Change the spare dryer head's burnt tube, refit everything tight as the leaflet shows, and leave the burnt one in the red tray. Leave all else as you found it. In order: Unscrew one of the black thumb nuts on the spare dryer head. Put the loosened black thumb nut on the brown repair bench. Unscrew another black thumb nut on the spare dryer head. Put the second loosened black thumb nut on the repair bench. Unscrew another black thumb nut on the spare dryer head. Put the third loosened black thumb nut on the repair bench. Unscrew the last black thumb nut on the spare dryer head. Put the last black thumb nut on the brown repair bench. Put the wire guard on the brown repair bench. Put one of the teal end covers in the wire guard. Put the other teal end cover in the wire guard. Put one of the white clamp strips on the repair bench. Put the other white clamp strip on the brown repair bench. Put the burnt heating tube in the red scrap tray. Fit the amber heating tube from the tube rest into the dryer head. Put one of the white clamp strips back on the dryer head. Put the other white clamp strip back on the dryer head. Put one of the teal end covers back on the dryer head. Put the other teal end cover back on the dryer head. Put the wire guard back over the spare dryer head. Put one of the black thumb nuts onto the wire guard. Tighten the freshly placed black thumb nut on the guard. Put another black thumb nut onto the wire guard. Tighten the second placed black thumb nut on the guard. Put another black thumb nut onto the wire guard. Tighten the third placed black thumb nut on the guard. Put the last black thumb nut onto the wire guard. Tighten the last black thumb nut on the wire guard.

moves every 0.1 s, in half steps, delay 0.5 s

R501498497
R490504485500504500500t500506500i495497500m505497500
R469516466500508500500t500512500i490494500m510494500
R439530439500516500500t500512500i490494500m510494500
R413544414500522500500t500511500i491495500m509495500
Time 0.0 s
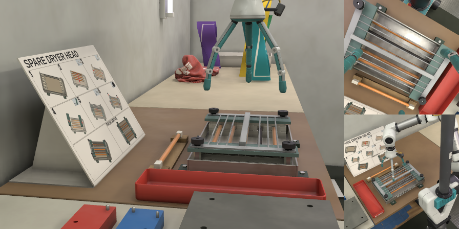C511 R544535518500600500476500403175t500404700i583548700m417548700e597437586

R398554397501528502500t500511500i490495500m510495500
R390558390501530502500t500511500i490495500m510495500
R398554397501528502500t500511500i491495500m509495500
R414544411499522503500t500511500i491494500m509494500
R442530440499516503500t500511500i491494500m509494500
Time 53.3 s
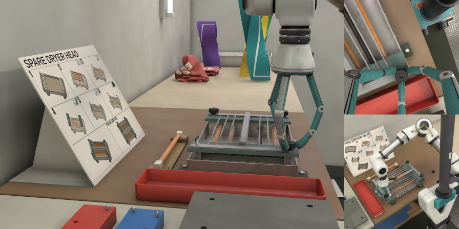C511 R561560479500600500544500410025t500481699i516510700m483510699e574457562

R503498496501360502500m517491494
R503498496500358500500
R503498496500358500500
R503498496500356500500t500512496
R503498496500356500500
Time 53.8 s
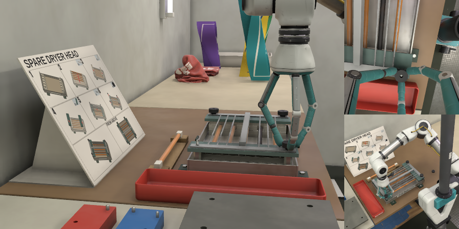C511 R561560480500600500592500461022t500483699i514509699m484509699e570464565

R503498496500356500500e484542508
R503498496500358500500
R503498496500358500500
R504498498500356500500
R504498498500356500500t500510497i486493495m513493495e491530505
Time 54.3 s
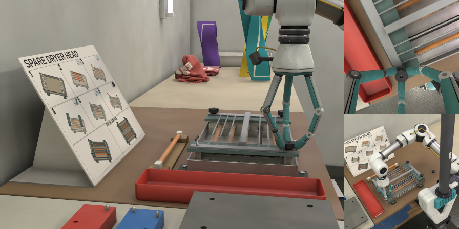C511 R561560480500600500581500559021t500483699i515508699m485508699e565474567

R504498498500356500500t500509498i488494496m511494496
R504498498500356500500t500510497i486493495m513493495
R504498498500356500500t500512496i485491494m515492494
R504498498500358500500i484490494m516491494
R504498498500358500500t500512496
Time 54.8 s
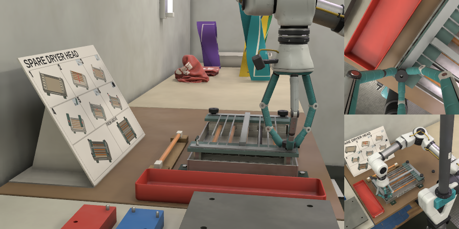C511 R560560479500600500492500600021t500483699i515508699m485509699e562482568

R504498498500358500500t500508498i489493496m511494496
R502498499500356500500t500509497i487492495m513493495
R502498499500356500500t500510497i485491495m515492495
R502498499500356500500t500512496i484490494m517490494
R502498499500356500500m517491494
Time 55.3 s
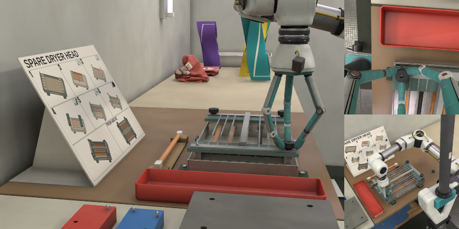C511 R561560479500600500406500535021t500483699i514509699m485509699e561488568

R502498499500364500500
R502498499500402500500
Rt500508498i489494496m511494496
hold
hold
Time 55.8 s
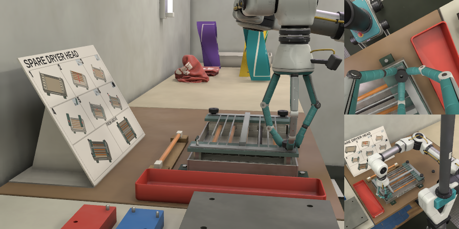C511 R561560479500600500416500446021t500483699i514509699m484508699e560494568

Ri490493496
hold
hold
hold
hold
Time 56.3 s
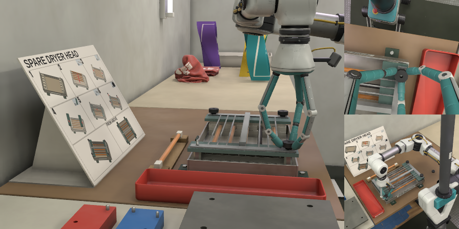C511 R561560479501600500446500416022t500483699i514509699m484508699e559495568

hold
R502498499501506502500t500504499i495497498m506497498
R502498499501518502500t500499500i499500500m500500501
R502500499500548500500i501500500m499500500e502488504
R502500499500580500500t500498500i501501500m498500500
R500500500500610500500t500498500i501501500m498500500
R500498500500628500500t500497500i501502500m498501500
R502498499500638500500i502501500m498501500
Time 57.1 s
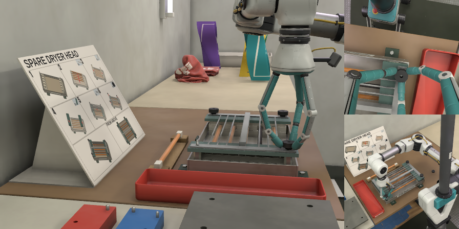C511 R561560479500600500443500418023t500482699i515509699m484509699e559495568

R504498498500642500500
R502500499500642500500t500499500i502501500
R501498497500642500500t500499500i502501500
R501498497500642500500t500499500m500501500e506474504
R501498497500644500500t500499500
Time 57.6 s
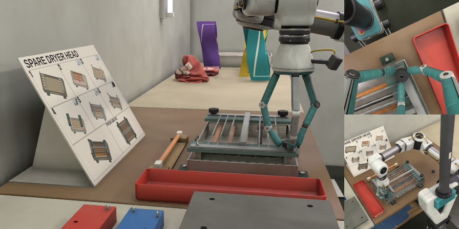C511 R561560480500600500402500478030t500479699i518510700m481511700e560491568

R502498499500644500500
R504498498500644500500
R502498499500642500500
R501498497500642500500e511464499
R501498497500642500500
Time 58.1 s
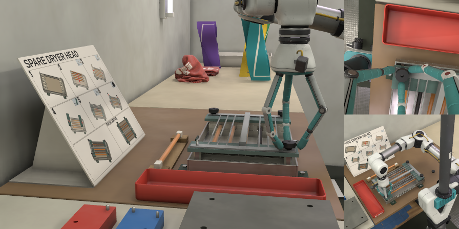C511 R561560479500600500439500579033t500477699i520512700m480512700e561486568

R501498497500644500500
R503500496500644500500
R502500499500644500500
R502500499502642499500
R501498497500642500500e519456488
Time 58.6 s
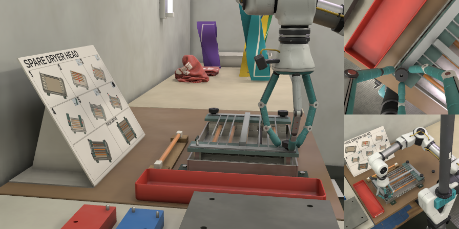C511 R561560480500600500526500597034t500477699i520512700m480512700e563479568

R501498497500642500500
R501498497500644500500
R504498498500644500500
R502498499500644500500
R501498497500642500500
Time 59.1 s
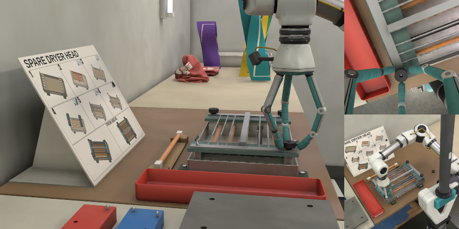C511 R561560480500600500596500527034t500477699i520512700m480512700e566471567

R501498497500634500500
R501498497500596500500
R501498497500554500500
hold
hold
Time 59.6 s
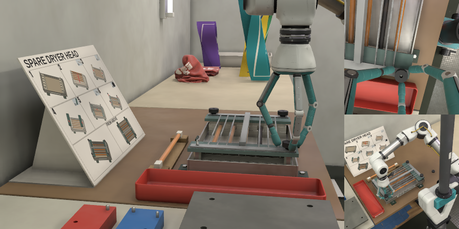C511 R561560480500600500573500431034t500477699i520512700m480512700e571461564

hold
hold
R502500499500498500500t500504500i495497500m504497500
R502500499500494500500
R502500499500486500500t500504500m504497500
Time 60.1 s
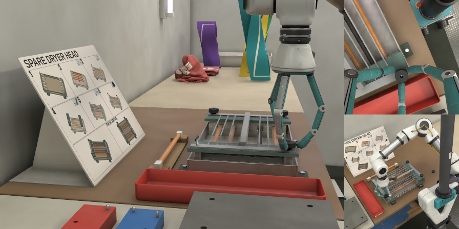C511 R561560480500600500537500407034t500477699i520512700m480512700e574457562

R501498497500476500500t500504500i497498500m504498500
R501498497500452500500t500501500i497498499m503498499
R501498497500426500500t500505498i492495497m509496497
R504498498502396499500t500508497i488492495m513494495
R504498498500376500500t500508497i488492495m514495495
R504498498500364500500m513496496e478542514
